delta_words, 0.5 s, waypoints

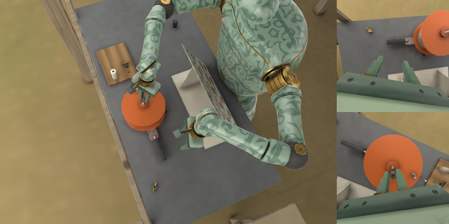R -83 1106 492, -13 97 -18, -85 -1 53, 19. L 81 1057 289, -34 94 -3, -6 1 100, 54. Base. Camera 1276, 2 93 36, 100 -2 0

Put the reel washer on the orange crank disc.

R left 6 down 4 near 10 close 19 L down 1 B500500500
